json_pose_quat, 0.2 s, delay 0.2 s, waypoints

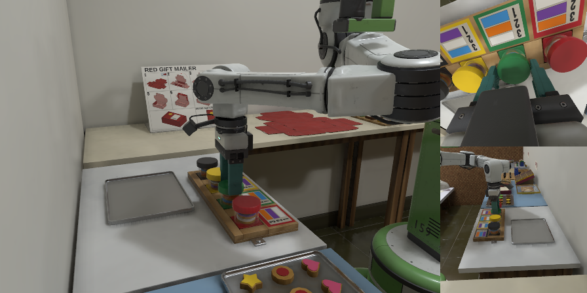R 648 109 65, 0 1 -100, -4 100 1, 57. Base. Camera 811 800 372, -19 -94 -30, -98 20 -1
{"arm": {"position": [0.648, 0.109, 0.065], "rotation": [0.000, -0.020, 1.000, 0.003], "gripper": 0.057}, "base": [0.000, 0.000, 0.000]}

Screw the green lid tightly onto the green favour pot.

{"arm": {"position": [0.648, 0.109, 0.067], "rotation": [0.001, 0.027, 1.000, 0.003], "gripper": 0.056}}
